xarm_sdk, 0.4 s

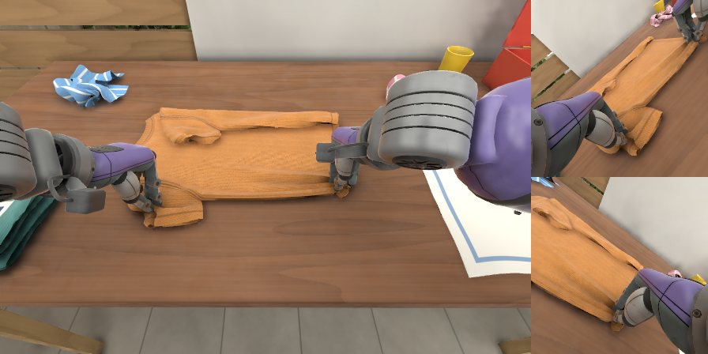R 492 -125 18, -1 0 -100, 100 0 -1, 0, tips 14 39 125, 19 51 126, 3 50 126, -13 47 122. L 444 184 22, -1 0 -100, -97 25 1, 0, tips 15 -39 126, 22 -50 126, 4 -51 126, -13 -47 122. Base. Head 0 49. Camera 210 0 349, 66 0 -75, 0 -100 0
right.set_servo_cartesian([491.8, -124.6, 18.2, -179.4, 0.0, 90.2])
right.set_gripper_position(0)
right.move_thumb(13.5, 38.6, 125.0)
right.move_index(19.5, 51.1, 125.7)
right.move_middle(3.3, 49.7, 126.0)
right.move_ring(-12.8, 47.1, 121.8)
left.set_servo_cartesian([444.2, 183.8, 22.4, 179.6, -0.3, -104.6])
left.set_gripper_position(0)
left.move_thumb(14.5, -38.9, 125.6)
left.move_index(22.4, -50.5, 125.7)
left.move_middle(4.3, -51.0, 125.6)
left.move_ring(-12.6, -47.2, 122.0)
base.move(0.0, 0.0, 0.0)
head.move(0.0, 48.8)

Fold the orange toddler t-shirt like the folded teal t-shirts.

right.set_servo_cartesian([497.6, -124.5, 34.1, -177.0, 0.0, 90.2])
right.move_thumb(16.8, 55.6, 118.9)
right.move_index(19.4, 38.5, 120.4)
right.move_middle(3.9, 44.2, 123.6)
right.move_ring(-12.8, 47.0, 121.8)
left.set_servo_cartesian([456.6, 184.1, 56.9, 176.9, -0.1, -102.9])
left.set_gripper_position(4)
left.move_thumb(16.2, -58.9, 118.6)
left.move_index(20.2, -39.4, 121.6)
left.move_middle(4.7, -45.6, 122.9)
left.move_ring(-12.6, -47.9, 122.0)
base.move(0.1, 0.0, 0.0)
